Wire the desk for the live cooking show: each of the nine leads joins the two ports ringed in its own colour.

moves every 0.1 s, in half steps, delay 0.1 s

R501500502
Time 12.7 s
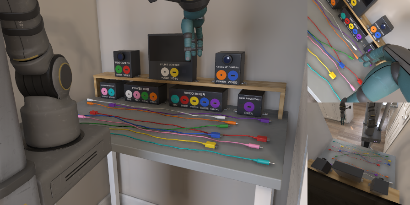C516 R522516403500600500532500595081t513490603i518589604m503590605e439471368

R501494502
R501480502e500482500
R499462502e500464500
R499448502e500450500
R501448502e500446500
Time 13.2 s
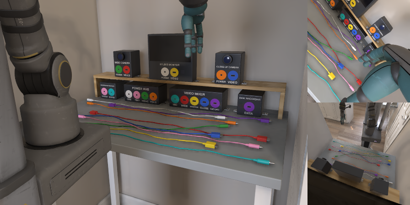C516 R522514403500600500532500595081t513490603i518589604m503590605e439469368

R501458502e500452500
R501476502
hold
hold
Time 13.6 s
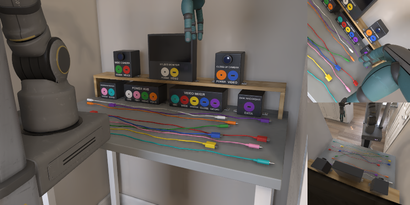C516 R522506403500600500532500595081t513490603i518589604m503590605e439461368

hold
hold
Ri499500500m500493500
Ri497500500m500474495
Ri496500500m501455478
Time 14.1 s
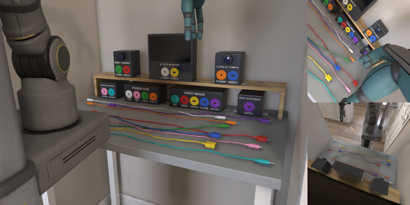C516 R522506403500600500532500595081t513490603i517589604m503580605e439461368

Ri496500500m502457461
Rm501474464
Rm500492482
Rm501498492
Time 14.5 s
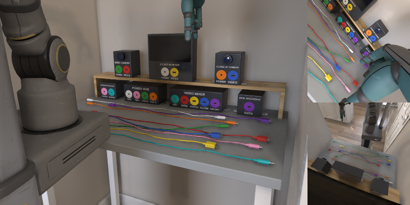C516 R522506403500600500532500595061t513490603i513588604m505537566e439461368

hold
R502502507498504499500t500503501i500497501
R509516527495516495500t500508501i500491501m500500499
R517532549493530490500t500511501i500488501
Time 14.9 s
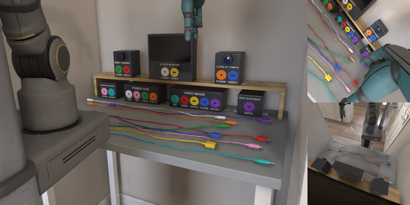C516 R522507404501600500534500594055t513493604i513584606m506536563e438460369

R523544567489538487500t500512501i500490500
R525550574490542485500t500511500
R528552577490540485500t500511500i500494499
R530554579488536482500t500510500i500491500
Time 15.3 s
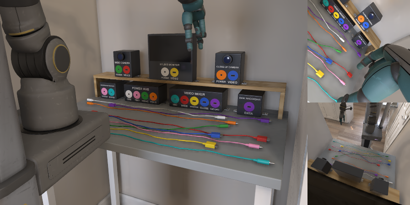C516 R526514415508599493555502584035t513507605i513572606m505536562e436456378

R532558586488530482500t500510500i500489500
R532562592486526482500t500509500i500489500
R535566597486518482500t500509500i500494500
R536570602485512481500t500508500i500493500
